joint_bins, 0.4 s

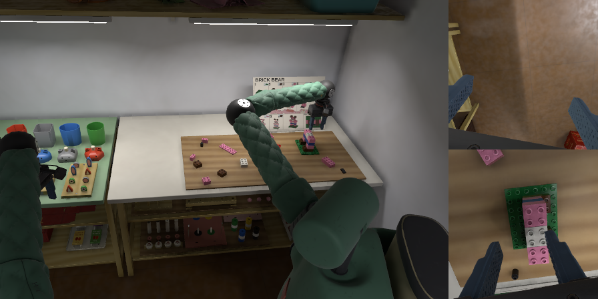R joints 111 48 77 90 -104 -88 -72, 38 -1029 147, 0 0 -100, 92 39 0, 50. L joints 113 15 -93 72 110 -99 57, 865 -51 327, 0 0 -100, 0 100 0, 110. Torso joints 453. Base. Camera 268 564 1071, 12 -81 -58, -98 -18 6

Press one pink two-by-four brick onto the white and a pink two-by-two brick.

131 128 130 164 130 139 63 115 128 128 128 127 128 128 128 255 127 128 128 128
